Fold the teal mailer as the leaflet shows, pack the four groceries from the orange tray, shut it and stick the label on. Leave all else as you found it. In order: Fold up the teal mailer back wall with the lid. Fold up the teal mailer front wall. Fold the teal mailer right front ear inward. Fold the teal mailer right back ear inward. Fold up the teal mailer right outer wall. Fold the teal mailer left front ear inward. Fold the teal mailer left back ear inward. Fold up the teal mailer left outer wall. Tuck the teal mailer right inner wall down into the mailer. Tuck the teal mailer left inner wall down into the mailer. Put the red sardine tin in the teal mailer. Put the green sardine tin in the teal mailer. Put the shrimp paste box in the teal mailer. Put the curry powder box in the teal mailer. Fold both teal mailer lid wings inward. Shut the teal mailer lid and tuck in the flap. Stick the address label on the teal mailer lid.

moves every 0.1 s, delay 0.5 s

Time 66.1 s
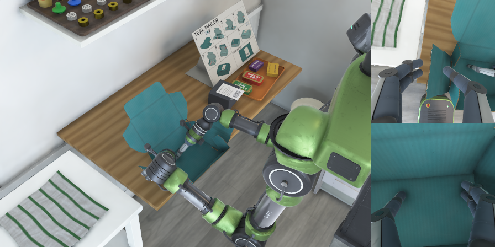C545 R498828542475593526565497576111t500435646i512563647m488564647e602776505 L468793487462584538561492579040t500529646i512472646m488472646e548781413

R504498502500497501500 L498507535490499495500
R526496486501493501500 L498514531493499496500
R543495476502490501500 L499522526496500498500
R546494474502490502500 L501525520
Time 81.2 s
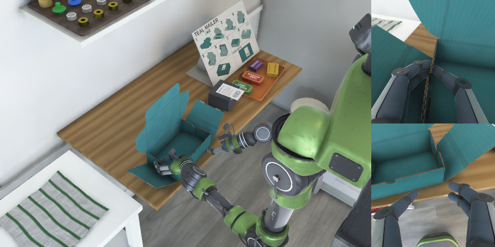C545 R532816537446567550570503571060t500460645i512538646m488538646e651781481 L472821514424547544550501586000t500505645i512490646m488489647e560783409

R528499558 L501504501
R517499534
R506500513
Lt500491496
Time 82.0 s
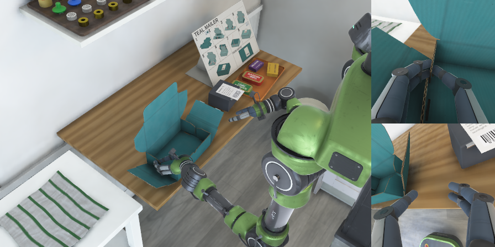C545 R555817578424561522553538576060t500460645i512538646m488538646e632782496 L472821514423545545551500586000t500505645i512490646m488489646e560783409

R467502515476495508500 Li500512495
R465498515480495505500 Lt500485492
R465493511486496502500
R466489505490497501500
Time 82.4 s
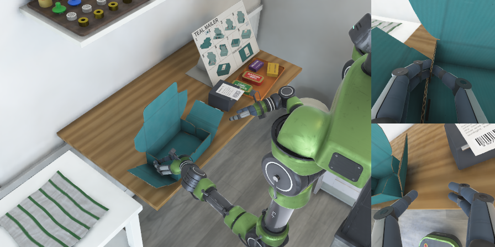C545 R555817579425562523554538576060t500460645i512538646m488538646e632782497 L472821514423545545550500586000t500505645i512490646m488489646e560783409

R465485500493498502500
R464482495495499503500
R465479488496500503500
R467479480
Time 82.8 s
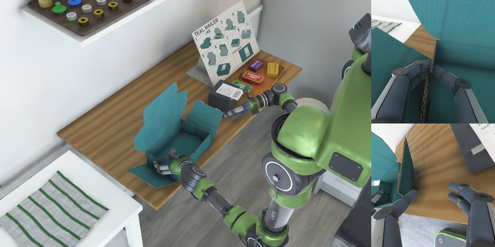C545 R546818582419559504546558567060t500460645i512538646m488538646e627780511 L472821514423545545551500586000t500504645i512490646m488489646e560783409

R471482473496501503500
R474485468495500504500
R475489466
R476492466
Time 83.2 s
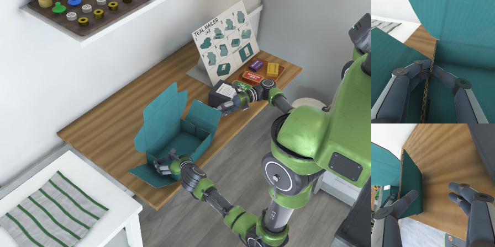C545 R534813583418557496543566562060t500460645i512538646m488538646e621777519 L471821514423545545551500586000t500504645i512490646m488489646e560783409

R479496469501499499500
R482499474503499496500
R485502478505498494500
R486504481506498493500
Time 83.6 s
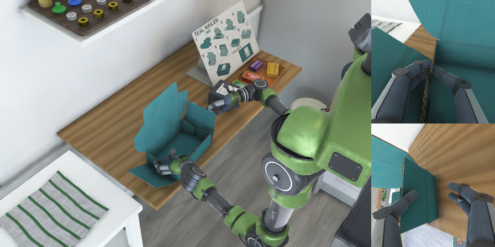C545 R523807575416555493541570558060t500461645i512538646m488538646e620778515 L471821514423545545551500586000t500504645i512490646m488489646e560783409

R488507483508498492500
R489510485510498491500
R491512486512499490500
R492514488514499489500t500497500
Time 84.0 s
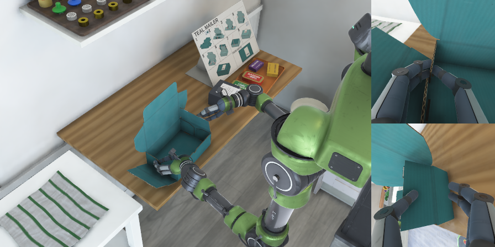C545 R516805565417555493541570558059t500461645i512538646m488538646e620779510 L471821514423545545550500586000t500504645i512490646m488489646e560783409

R494517491516500489500
R495518493516500491500
R497514495511501494500
Rt500499501
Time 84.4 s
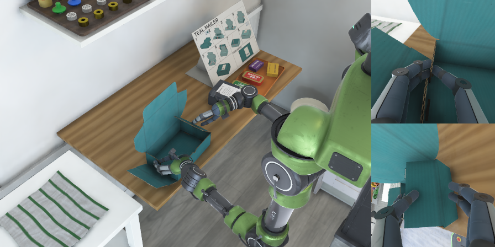C545 R512808560422563496546561565058t500462645i512538646m488538646e619780508 L471821514423545545551500586000t500504645i512490647m488489646e560783409

hold
hold
Li500513494m500511496
Rt500501500
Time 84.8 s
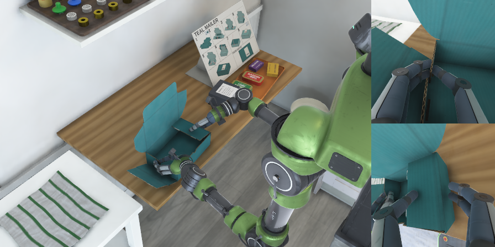C545 R510813557430571507552543574060t500460645i512538646m488538646e619780505 L471821514423545545550500586000t500504645i512490647m488489646e560783409

R500502500502499498500t500505499i500495500m500495500
R500506500505499495500
R500509500508499493500m500495500
R500512500510499492500t500505500i500496500m500495500
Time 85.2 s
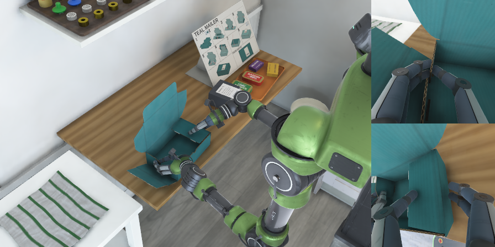C545 R510815556432573511553538575061t500459646i512538646m488538646e619780504 L471821514423545545550500586000t500504645i512490646m488489646e560783409

R500512500511499491500t500500501i500496500m500495500
R500512500512500491500t500499500i500496500m500495500
R500512500512500491500i500496500m500495500
R500513500512500491500t500499500i500496500m500495500
R500512501511500492500i500496500m500495500
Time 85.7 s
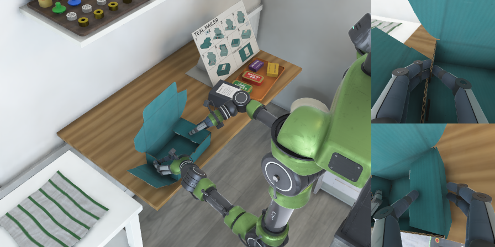C545 R510817556435575514554533578054t500462645i512534646m488534646e619780504 L471821514423545545550500586000t500504645i512490646m488489646e560783409

R500510501510500493500i500496500m500495500
R501507502508500495500i500496500m500495500
R501504502i500496500m500495500
R502502504501500499500i500496500m500495500
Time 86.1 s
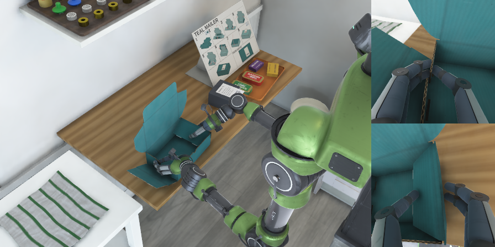C545 R510821557443578524556517581050t500462645i512530646m488528647e618780503 L471821514423545545550500586000t500504645i512490646m488489646e560783409

R503501506499500502500i500496500m500495500
R503500506497500504500i500496500m500495500
R503500505497500504500t500501500i500496500m500495500
R501499503496501504500t500501500i500496500m500495500
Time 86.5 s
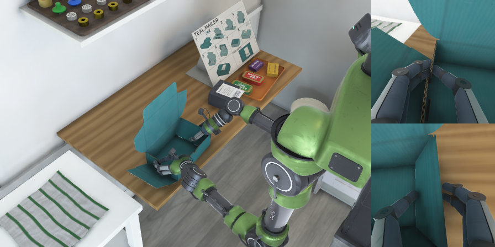C545 R510824557449579533557502582045t500461645i512525646m488523646e618780502 L471821514423545545550500586000t500504645i512490646m488489646e560783409

R501498502496501504500t500501500i500496500m500495500
R500498501496500503500t500501500i500496500m500495500
R500498501t500501500i500496501m500495500
R500499501499500501500t500500499i500496501m500500499
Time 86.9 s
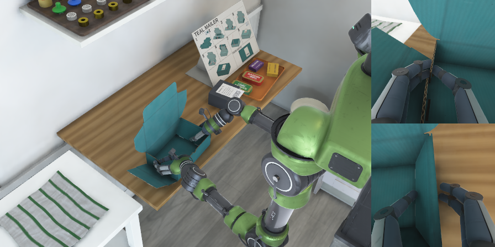C545 R511825559448579533557503582042t500460646i512521646m488517647e618780502 L471821514423545545550500586000t500504645i512490646m488489646e560783409

R500499500i500495500
Rt500501500i500494500m500501499
Rt500501500i500494499
Ri500494499
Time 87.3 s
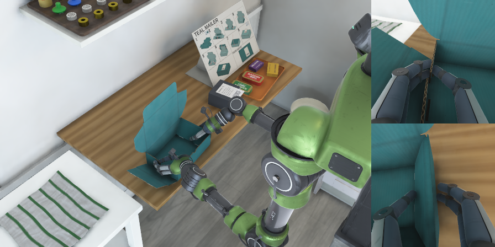C545 R511824559445578529557509582039t500458646i512517646m488513647e618780503 L471821514423545545550500586000t500504645i512490646m488489646e560783409

Rt500508500i500495498m500496499
R500499500t500517498i500490495m500490496
Rt500526495i500485492m500484493
Rt500521496i500484492
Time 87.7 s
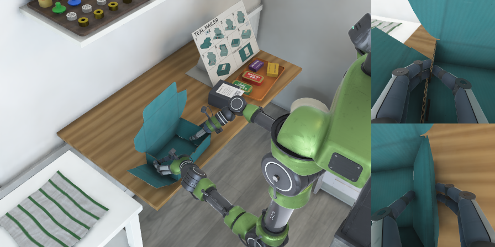C545 R511824559444578528557511582039t500456645i512512647m488513646e618780503 L471821514423545545550500586000t500504645i512490646m488489646e560783409

Rt500517496i500481492m500482493
Ri500480492m500482493
hold
Rt500513497i500482492
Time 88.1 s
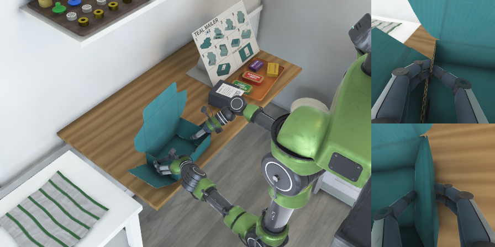C545 R511824560444578529557510582030t500462645i512509646m488510645e618780503 L471821514423545545550500586000t500504645i512490646m488489646e560783409

R499499496t500515496i500481491m500483492
R499498496t500518495i500480489m500481491
hold
R499498496
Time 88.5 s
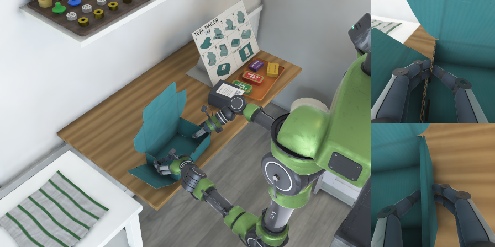C545 R511824560445578529557510582017t500470643i512504646m488506645e618780503 L471821514423545545551500586000t500504645i512490646m488489646e560783409

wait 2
R499498496t500520494i500479488m500480489
R499497496t500522493i500478487m500479488
Ri500477487m500478488
Li500514493m500510497
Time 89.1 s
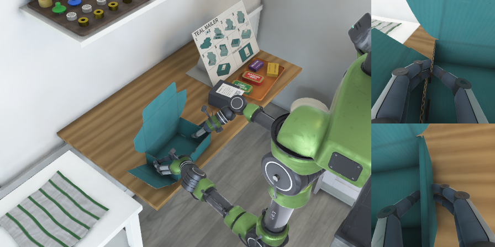C545 R511824560445578529557510581017t500470644i512504646m488505646e618780503 L471821514423545545551500586000t500504645i512490646m488490646e560783408

hold
hold
R499499497497499502500
R500499497494499504500t500520494i500479488m500480489
R500500498493499505500
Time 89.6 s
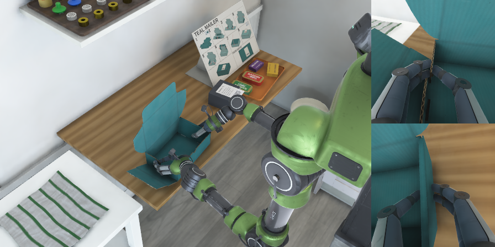C545 R511823560445578529557510581017t500470644i512503646m488505645e618780503 L471821514423545546551500586000t500504645i512490646m488490647e560783408

R500500498492500505500
R500499498493500505500t500519495i500481490m500481490
R500499498494500504500
R499498497496499503500
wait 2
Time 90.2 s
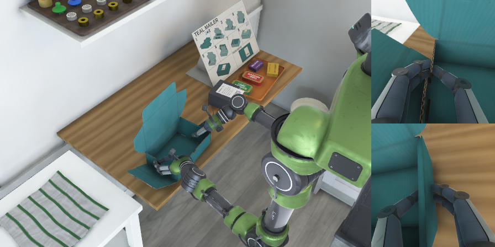C545 R512823561442578526557515581016t500470644i512503646m488505645e618780504 L471821514423545546551500586000t500504645i512490646m488490647e560783408

hold
hold
R499499496499500501500
Rt500515495i500484491
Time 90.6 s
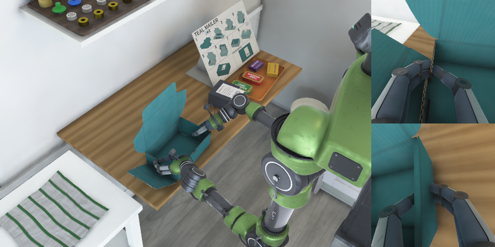C545 R512823561439577521556522580013t500472644i512501645m488504645e619780504 L471821514423545546551500586000t500504645i512490646m488490647e560783408

hold
hold
R499499498498499501500
R500499499497499502500 L501505501502499504500
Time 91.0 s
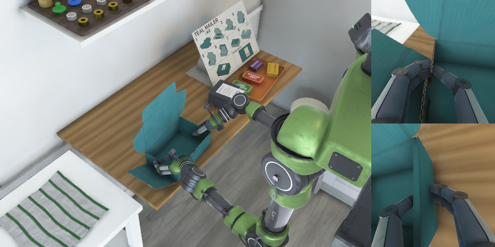C545 R512823561439576520556523580012t500473644i512500645m488504645e618780505 L471821514423545546551500586000t500504645i512490646m488490647e560783408

R501499500496500502500
R502499501496500503500
R501498501i500487492 Li500512495m500512495
hold
hold
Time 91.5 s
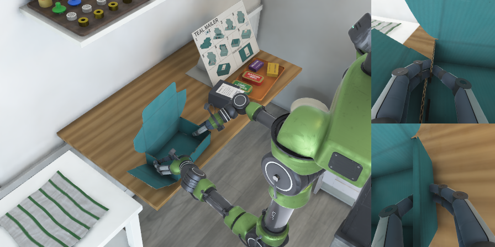C545 R512823561439576520556524580011t500473644i512500645m488504645e619780505 L471821514423545546551500586000t500504645i512490646m488490647e561783408

Rt500517494i500489494m500485492
hold
hold
R500500500498500502500t500520493i500487493m500483491
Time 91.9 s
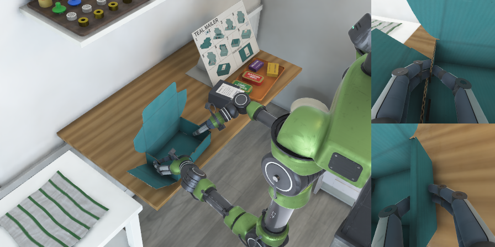C545 R512824561437576517555528579011t500472644i512498644m488502644e618780505 L471821514423545545551500586000t500504645i512490646m488490647e560783408

R501501500496500503500t500521492i500487492m500482490
R501502500495500504500t500524491i500483491m500479489 L502504502
R501502500494501504500
R501501500
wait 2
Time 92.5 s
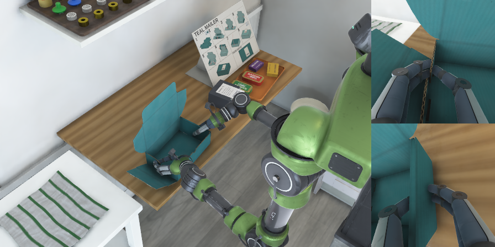C545 R512823561436575517554528579010t500472644i512498644m488502644e618780506 L471821514423545545551500586000t500504645i512490646m488490646e560783408

Ri500487492m500480489
L501505501502500504500
hold
hold
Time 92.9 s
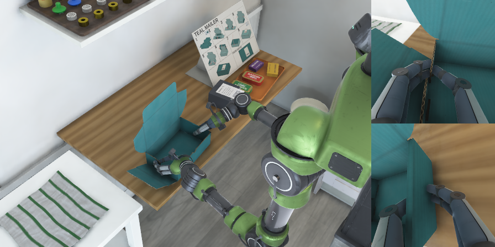C545 R513824562434574513554534577006t500474644i512495644m488501644e618780506 L471821514423545545551500586000t500504645i512490646m488490646e560783408

hold
Lt500486493i500511495
R499501499t500517494i500491495m500485493 L502503501t500493497i500505498m500506498
R499502498t500513496i500494497m500488495 L502501501t500501500i500499500m500500501
